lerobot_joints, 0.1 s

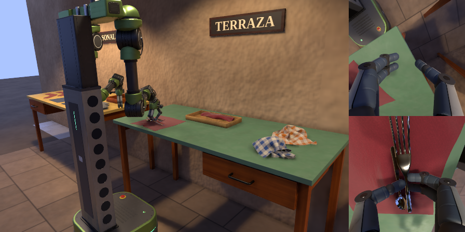R joints -40 -7 109 -23 -69 -144, 409 -1 836, 0 0 -100, -99 -11 0, 3, tips 0 -11 128, 12 9 130, -12 9 131. L joints 23 -16 128 -22 -78 -148, 361 381 904, 0 1 -100, 54 84 0, 33, tips 0 26 146, 12 -25 147, -12 -25 146. Torso joints 660. Base. Camera -742 -1414 1355, 67 70 -26, 72 -70 -4
{"right_j1.pos": -40.0, "right_j2.pos": -6.7, "right_j3.pos": 108.8, "right_j4.pos": -22.7, "right_j5.pos": -68.8, "right_j6.pos": -144.2, "right_grip.pos": 2, "right_thumb_x.pos": 0.0, "right_thumb_y.pos": -10.8, "right_thumb_z.pos": 127.8, "right_index_x.pos": 11.5, "right_index_y.pos": 8.7, "right_index_z.pos": 130.2, "right_middle_x.pos": -11.5, "right_middle_y.pos": 9.4, "right_middle_z.pos": 130.6, "left_j1.pos": 23.4, "left_j2.pos": -16.0, "left_j3.pos": 128.3, "left_j4.pos": -21.5, "left_j5.pos": -78.4, "left_j6.pos": -148.3, "left_grip.pos": 27, "left_thumb_x.pos": 0.0, "left_thumb_y.pos": 25.8, "left_thumb_z.pos": 145.6, "left_index_x.pos": 11.5, "left_index_y.pos": -24.6, "left_index_z.pos": 146.7, "left_middle_x.pos": -11.5, "left_middle_y.pos": -24.9, "left_middle_z.pos": 146.5, "t1.pos": 659.9, "forward.pos": 0.0, "left.pos": 0.0, "turn_left.pos": 0.0}

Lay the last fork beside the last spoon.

{"right_j1.pos": -39.9, "right_j2.pos": -6.7, "right_j3.pos": 108.9, "right_j4.pos": -22.7, "right_j5.pos": -68.8, "right_j6.pos": -144.3, "right_grip.pos": 0, "right_thumb_x.pos": 0.0, "right_thumb_y.pos": -7.6, "right_thumb_z.pos": 126.2, "right_index_x.pos": 11.5, "right_index_y.pos": 5.5, "right_index_z.pos": 128.4, "right_middle_x.pos": -11.5, "right_middle_y.pos": 5.5, "right_middle_z.pos": 128.4, "left_j1.pos": 23.3, "left_j2.pos": -16.0, "left_j3.pos": 128.4, "left_j4.pos": -21.6, "left_j5.pos": -78.6, "left_j6.pos": -148.2, "left_grip.pos": 26, "left_thumb_x.pos": 0.0, "left_thumb_y.pos": 26.3, "left_thumb_z.pos": 145.6, "left_index_x.pos": 11.5, "left_index_y.pos": -24.4, "left_index_z.pos": 146.7, "left_middle_x.pos": -11.5, "left_middle_y.pos": -24.8, "left_middle_z.pos": 147.0, "t1.pos": 659.9, "forward.pos": 0.0, "left.pos": 2.0, "turn_left.pos": 0.0}
